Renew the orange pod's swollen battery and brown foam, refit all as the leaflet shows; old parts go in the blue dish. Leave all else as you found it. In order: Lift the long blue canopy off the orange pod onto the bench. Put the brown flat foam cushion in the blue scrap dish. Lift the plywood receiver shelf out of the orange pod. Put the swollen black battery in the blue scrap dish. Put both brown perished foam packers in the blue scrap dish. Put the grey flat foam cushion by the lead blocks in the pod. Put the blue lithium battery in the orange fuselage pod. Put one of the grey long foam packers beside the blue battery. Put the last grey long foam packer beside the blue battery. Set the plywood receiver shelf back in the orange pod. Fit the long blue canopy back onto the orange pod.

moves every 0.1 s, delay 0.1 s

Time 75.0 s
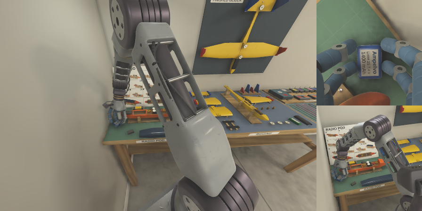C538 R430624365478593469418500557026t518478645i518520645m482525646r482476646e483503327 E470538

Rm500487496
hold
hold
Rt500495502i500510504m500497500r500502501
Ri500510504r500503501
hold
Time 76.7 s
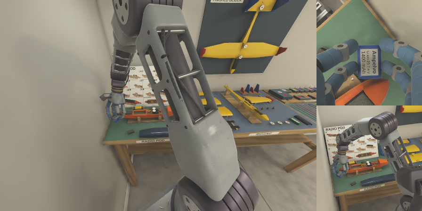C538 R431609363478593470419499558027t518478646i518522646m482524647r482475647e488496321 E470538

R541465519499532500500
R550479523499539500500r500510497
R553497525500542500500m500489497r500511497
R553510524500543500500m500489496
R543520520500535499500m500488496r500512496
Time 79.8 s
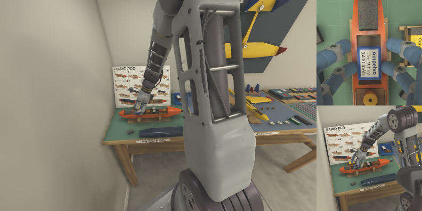C538 R463611378460592497494500600047t518468646i518531647m482525645r482475645e509487317 E470538

Rm500498499r500502499
Rm500499500r500501500
Rm500501500r500500501
Rm500502501r500499501
Rm500503501r500498501
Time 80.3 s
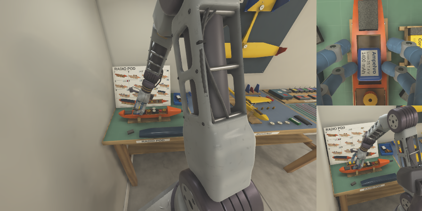C538 R463611378460592497494500600047t518468646i518531647m482526645r482474645e509487317 E470538

Rm500505502r500495501
Rr500495501
Rm500503501
Rm500502500
R500497500r500499500
R500488500
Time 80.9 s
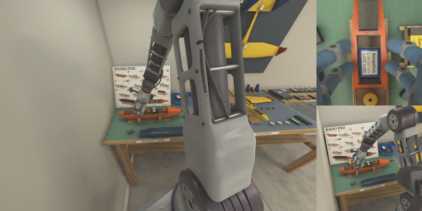C538 R463611378460592497494500600047t518468646i518531647m482531647r482469647e509487317 E470538

R498480496500505499500t500498500i500502500m500502500r500497500
R493478488500517495500m500502500
R489481480500527491500i500502500
R488487477499530489500
R488493479497530490500
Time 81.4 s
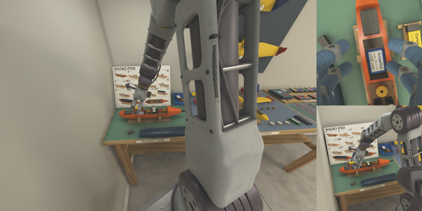C538 R461603374466594505514500599050t518466646i518533646m482533647r482467646e509482306 E470538

R488498480496531490500
R488500479495532490500
R487503477493534491500
R487509476492536491500
R487520477491535492500
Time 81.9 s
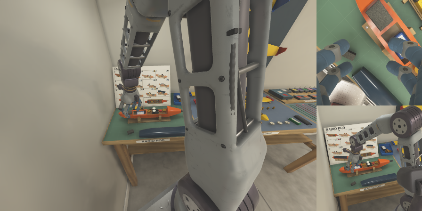C538 R455602362489599509568500574051t518466646i518533646m482533647r482466646e503481298 E470538

R489534481491531493500
R492540486493523496500
R496536492496513498500
R499524496
R500512499
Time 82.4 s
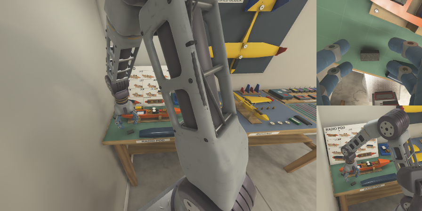C538 R451617355500600500591500542051t518466646i518533646m482533647r482466646e493486305 E470538

R500503500
hold
hold
R501507500
R501514500
R502518500
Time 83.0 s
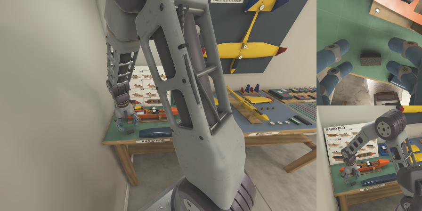C538 R451621355500600500591500542051t518466646i518533646m482533647r482466646e491487307 E470538

R501516500
R501510500
hold
hold
Rt500501500i500498500m500498500r500502500
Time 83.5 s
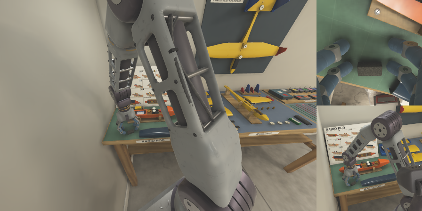C538 R451627355500600500591500542051t518466646i518533646m482533647r482466646e489490311 E470538

Rt500505500i500495500m500495500r500505500
Rt500508500i500492500m500492500r500508500
Rt500510500i500494500m500495500r500510500
Rt500505500i500495500m500495500r500505500
Rt500504500i500495500m500495500r500504500
Rt500501499i500496499m500495499r500504499
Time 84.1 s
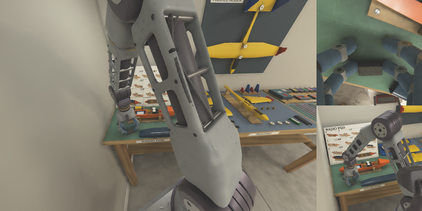C538 R452627355500600500591500542033t518476646i518526646m482527647r482475647e489490311 E470538

Rt500505498i500492497m500491497r500509497
Rt500507498i500489497m500487496r500514496
Rr500513496
Ri500495498
Rt500495502i500508503m500498501r500501501
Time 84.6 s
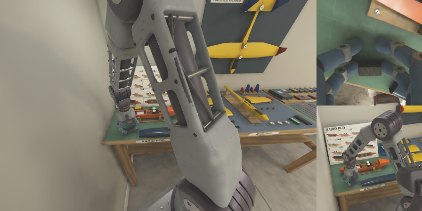C538 R452627355500600500591500542013t518484644i518513644m482524646r482477646e489490311 E470538

hold
Rm500498501
Rm500497500
R500495500
R500485500m500497499r500503499
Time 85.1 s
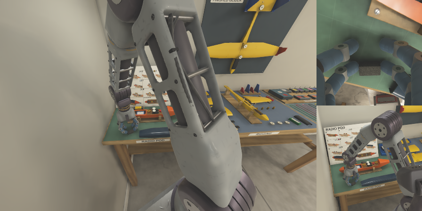C538 R452627355500600500591500542027t518479646i518522647m482524647r482476647e489490311 E470538

R500469502503497502500m500497499
R501455505508492504500
R503451509513484508500m500496499r500503499
R504460514518477512500
R505474514517476513500r500504499
